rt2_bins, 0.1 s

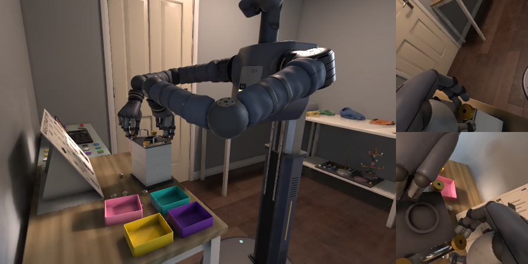R 519 -198 190, 0 0 -100, 56 83 0, 30, tips 15 24 124, 24 69 125, 6 69 126, -10 40 64, -22 40 58. L 405 -107 190, 0 0 -100, 56 83 0, 30, tips 16 -24 124, 24 -69 125, 6 -69 125, -10 -41 64, -22 -40 57. Base. Camera 649 680 437, -41 -87 -26, -91 42 3

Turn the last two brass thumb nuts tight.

0 128 128 128 128 128 156 176 128 128 128 128 128 128 128 128 128 128 128 128 128 128 128 128 128 128 128 128 157 177 128 128 128 128 128 128 128 128 128 128 128 128 128 128 128 128 128 128
